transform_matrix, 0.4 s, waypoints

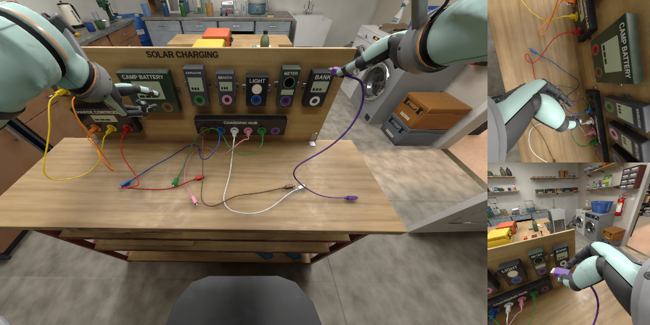R 477 -192 380, 53 53 -67, 71 -71 0, 3, tips 13 29 104, 13 51 105, 6 38 53. L 510 220 300, 70 -62 -36, -1 -51 86, 13, tips 13 -21 104, 13 -57 105, 5 -36 62. Base. Head 0 42. Camera 140 0 505, 65 0 -76, 0 -100 0
right matrix: 0.473 0.705 0.528 0.477 0.468 -0.709 0.528 -0.192 0.746 -0.002 -0.665 0.380; gripper: 0.003; thumb: 0.013 0.029 0.104; index: 0.013 0.051 0.105; middle: 0.006 0.038 0.053
left matrix: 0.716 -0.008 0.698 0.510 0.599 -0.505 -0.621 0.220 0.358 0.863 -0.357 0.300; gripper: 0.013; thumb: 0.013 -0.021 0.104; index: 0.013 -0.057 0.105; middle: 0.005 -0.036 0.062
base: 0.000 0.000 0.000
head: 0.001 0.741

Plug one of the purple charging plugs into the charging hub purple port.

right matrix: 0.617 0.428 0.661 0.507 0.303 -0.904 0.302 -0.163 0.726 0.014 -0.687 0.263; gripper: 0.000; thumb: 0.016 0.053 0.094; index: 0.018 0.027 0.093; middle: 0.006 0.037 0.054
left matrix: 0.716 -0.002 0.698 0.532 0.694 -0.105 -0.713 0.120 0.075 0.994 -0.074 0.222; thumb: 0.013 -0.022 0.105
